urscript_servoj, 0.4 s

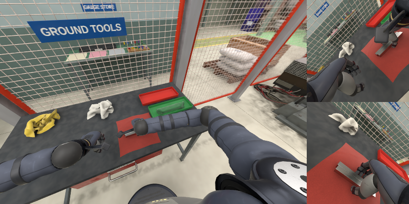R joints 59 23 -92 106 22 -77 82, 486 -5 868, 0 0 -100, 99 14 0, 36, tips 15 21 125, 21 72 125, 4 72 125, -13 73 121, -27 75 109. L joints 63 61 -90 139 26 -77 80, 403 184 948, 0 2 -100, -100 9 0, 30, tips 15 -24 124, 21 -69 125, 4 -70 126, -13 -70 122, -27 -72 109. Torso joints 765. Base. Head -15 45. Camera 129 -21 1478, 68 -18 -71, -26 -97 0
servoj([1.0293, 0.4074, -1.6047, 1.8418, 0.3801, -1.3522, 1.4379]) # right
rq_move(159) # right
set_thumb([0.015, 0.021, 0.125]) # right
set_index([0.021, 0.072, 0.125]) # right
set_middle([0.004, 0.072, 0.125]) # right
set_ring([-0.013, 0.073, 0.121]) # right
set_little([-0.027, 0.075, 0.109]) # right
servoj([1.0914, 1.0638, -1.5757, 2.4300, 0.4548, -1.3486, 1.4014]) # left
rq_move(174) # left
set_thumb([0.015, -0.024, 0.124]) # left
set_index([0.021, -0.069, 0.125]) # left
set_middle([0.004, -0.070, 0.126]) # left
set_ring([-0.013, -0.070, 0.122]) # left
set_little([-0.027, -0.072, 0.109]) # left
set_torso([0.765])
set_base([0.000, 0.000, 0.0000])
set_head([-0.2603, 0.7859])

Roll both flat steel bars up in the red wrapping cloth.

servoj([1.0282, 0.4072, -1.6055, 1.8400, 0.3785, -1.3505, 1.4383]) # right
servoj([1.0710, 1.0473, -1.5620, 2.4314, 0.4462, -1.3557, 1.4166]) # left
set_base([0.000, 0.000, 0.0002])
set_head([-0.2588, 0.7867])
